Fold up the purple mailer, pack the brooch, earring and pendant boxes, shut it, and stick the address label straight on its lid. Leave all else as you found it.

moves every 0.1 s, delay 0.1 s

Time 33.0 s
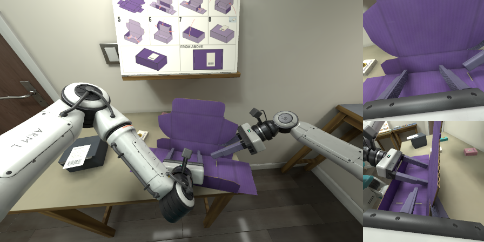C540 R531604325419559497517528594033e618562260 L504610331510553584599500488096e444538312

R501501509501499500500 L499502502499499500460
R500501509502499500500 L498501502498499501460
L494495497489502502460
R500500503501500501500 L491486490480505503460
L491476483478504503463e462464495
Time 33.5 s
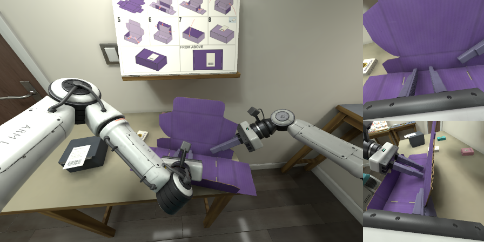C540 R531605329420560498517526595002e616562262 L502608330511563577599500486026e439535312

L493471476480502503500e473466493
L490471470479502500500e465475490
R501501500501500500500 L483474467478503497500e452482485
R500500499504500499500 L473480467477504491500
R500500499507500499500 L467486467476505487500
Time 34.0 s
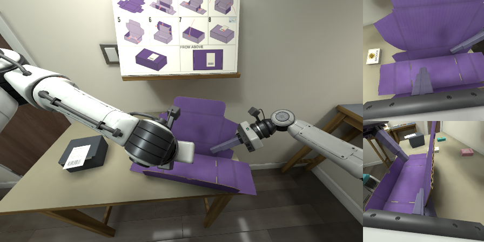C540 R531605329420560498517525595002e616562262 L496593315516588545598492480000e418519307

R499500498508500499500 L464490469476506484500
R499500497509500498500 L463493471477506484500
R499500497509500498500 L461494471477506483500
R500500497510500499500 L458493469476506481500
R500500497509500499500 L467493475481504484500
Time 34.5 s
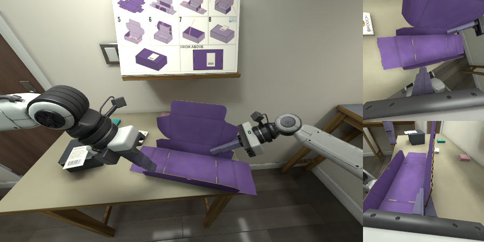C540 R531604328422562508518509598002e620562257 L476588298547588502587454481000e375530277

R500500498507499499500 L484496487490502493500
R500501500504499499500
R500501501502500500500
L499502500500500500500
hold
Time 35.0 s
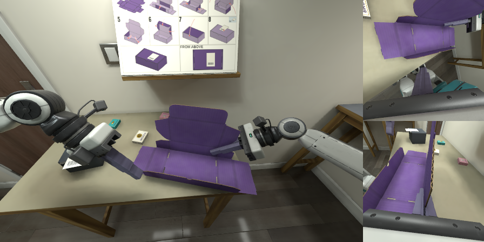C540 R531604327422562514517500598002e622562254 L470586293556582490581443486000e367535261

hold
hold
hold
R500500499
hold
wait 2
